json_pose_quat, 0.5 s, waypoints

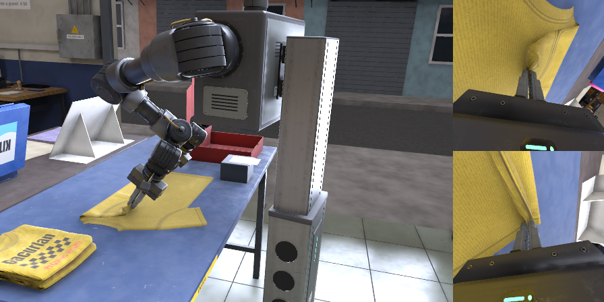R 507 -220 825, 66 10 -74, 73 12 67, 4. L 386 114 827, 55 9 -83, 82 13 55, 4. Base. Camera -332 968 1331, 40 -87 -28, -90 -43 4
{"right": {"position": [0.507, -0.220, 0.825], "rotation": [0.235, 0.606, 0.709, 0.273], "gripper": 0.004}, "left": {"position": [0.386, 0.114, 0.827], "rotation": [0.187, 0.622, 0.727, 0.221], "gripper": 0.004}, "base": [0.000, 0.000, 0.000]}

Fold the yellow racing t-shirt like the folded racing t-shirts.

{"right": {"position": [0.513, -0.218, 0.824], "gripper": 0.006}, "left": {"position": [0.402, 0.116, 0.825], "rotation": [0.178, 0.621, 0.733, 0.212], "gripper": 0.007}}
